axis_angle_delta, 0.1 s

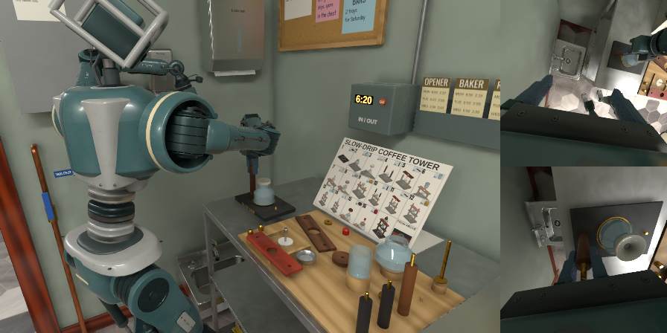R 570 -24 130, 0 0 -100, -24 -97 0, 24. L 512 226 348, 24 -19 -95, -40 -91 8, 110. Base. Camera -385 -722 566, 76 56 -33, 59 -81 -2

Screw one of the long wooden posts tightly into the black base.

right position: -0.1 0.0 0.0; rotation: 0.01 0.00 -1.00 31.0; gripper: 1.3
left position: 0.0 0.0 0.0
base: 0.0 0.0 0.0
